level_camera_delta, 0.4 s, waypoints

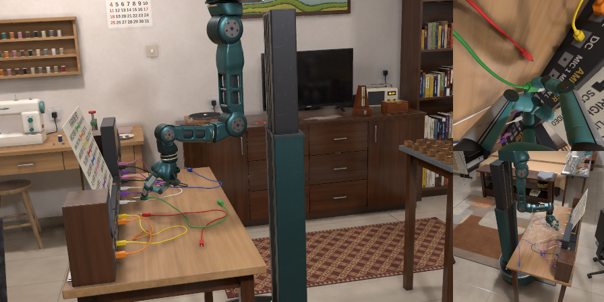R -312 569 1752, -60 80 -5, -80 -60 -6, 23, tips 0 30 105, 13 7 150, -13 7 149. Base. Camera 628, -1 23 97, 100 5 0

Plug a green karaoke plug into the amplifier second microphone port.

R469522486500488500485t500500500i482490489m517490489 B500501500
